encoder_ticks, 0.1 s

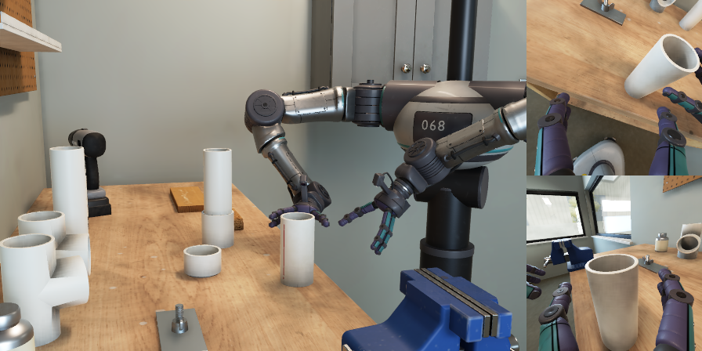R joints 92 55 27 123 -58 76 50, 355 -187 103, 95 31 -1, 31 -95 -1, 83, tips 0 -50 96, 8 49 96, -8 49 96. L joints 99 11 61 109 36 43 13, 353 -71 98, 51 -49 -70, -52 -83 20, 83, tips 0 50 96, 8 -49 97, -8 -49 97. Torso joints 398. Camera 1221 254 362, -85 -50 -18, -51 86 0
3098,2674,2355,3453,1382,2914,2616,83,0,-50,96,8,49,96,-8,49,96,3176,2178,2740,3291,2458,2542,2195,83,0,50,96,8,-49,97,-8,-49,97,398

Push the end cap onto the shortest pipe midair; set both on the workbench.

3088,2755,2326,3476,1345,2919,2610,83,0,-49,96,8,49,96,-8,49,97,3107,2205,2755,3287,2265,2534,2219,83,0,50,96,8,-49,97,-8,-49,97,398
